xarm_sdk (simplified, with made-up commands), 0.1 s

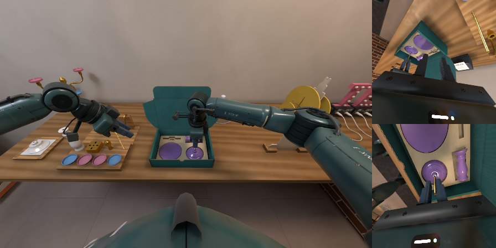R 473 -41 96, 1 0 -100, 100 -7 1, 13. L 447 220 195, 30 -41 -86, 82 57 1, 30. Base. Head 0 41. Camera 113 0 525, 75 0 -66, 0 -100 0
right.set_servo_cartesian([472.9, -40.7, 96.4, 179.6, 0.1, 86.0])
right.set_gripper_position(98)
left.set_servo_cartesian([447.2, 220.1, 194.7, 179.5, 30.6, 124.7])
left.set_gripper_position(234)
base.move(0.0, 0.0, 0.0)
head.move(0.1, 41.3)

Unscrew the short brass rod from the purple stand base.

right.set_servo_cartesian([472.9, -40.7, 97.4, 179.8, -0.4, 57.0])
left.set_servo_cartesian([447.2, 220.3, 194.5, 179.5, 30.7, 124.7])
base.move(0.0, -0.2, 0.0)
